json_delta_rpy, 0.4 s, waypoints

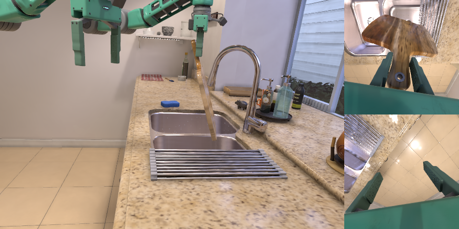R 436 -195 557, 0 0 -100, 0 -100 0, 104. L 524 232 561, 2 1 -100, 33 -95 0, 41. Base. Camera 855 -624 610, -43 85 -30, 88 46 6

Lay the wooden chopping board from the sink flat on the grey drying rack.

{"right": {"position": {"x": -0.1, "y": 1.3, "z": -0.2}, "rotation": {"roll": 0.1, "pitch": 0.0, "yaw": 0.0}}, "left": {"position": {"x": 0.4, "y": 1.4, "z": 2.9}, "rotation": {"roll": 0.2, "pitch": -0.6, "yaw": 0.0}, "grip": 0.01}, "base": {"forward": 54.7, "left": -83.9, "turn_left": -2.4}}
